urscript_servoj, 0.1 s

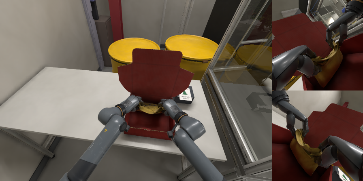R joints -4 28 -32 113 3 -22 18, 550 -84 104, 50 28 -82, 70 41 58, 2, tips 16 38 123, 24 56 124, 6 58 124, -13 52 121. L joints -5 13 -27 113 22 -31 -12, 553 40 103, 47 -34 -82, -67 46 -58, 3, tips 16 -37 123, 24 -57 125, 6 -57 125, -13 -51 121. Torso joints 712. Base. Head 7 46. Camera 130 10 668, 69 8 -72, 12 -99 0
servoj([-0.0718, 0.4903, -0.5603, 1.9699, 0.0591, -0.3850, 0.3213]) # right
rq_move(249) # right
set_thumb([0.016, 0.038, 0.123]) # right
set_index([0.024, 0.056, 0.124]) # right
set_middle([0.006, 0.058, 0.124]) # right
set_ring([-0.013, 0.052, 0.121]) # right
servoj([-0.0865, 0.2200, -0.4649, 1.9648, 0.3781, -0.5363, -0.2114]) # left
rq_move(247) # left
set_thumb([0.016, -0.037, 0.123]) # left
set_index([0.024, -0.057, 0.125]) # left
set_middle([0.006, -0.057, 0.125]) # left
set_ring([-0.013, -0.051, 0.121]) # left
set_torso([0.712])
set_base([0.000, 0.000, 0.0000])
set_head([0.1190, 0.7999])

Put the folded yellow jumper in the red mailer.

servoj([-0.0722, 0.4985, -0.5677, 1.9813, 0.0639, -0.4166, 0.3266]) # right
rq_move(255) # right
set_thumb([0.019, 0.056, 0.115]) # right
set_index([0.023, 0.045, 0.120]) # right
set_middle([0.006, 0.053, 0.122]) # right
servoj([-0.0891, 0.2191, -0.4669, 1.9718, 0.3690, -0.5726, -0.2012]) # left
rq_move(255) # left
set_thumb([0.019, -0.056, 0.116]) # left
set_index([0.023, -0.045, 0.120]) # left
set_middle([0.006, -0.050, 0.122]) # left
set_base([0.000, 0.000, 0.0004])
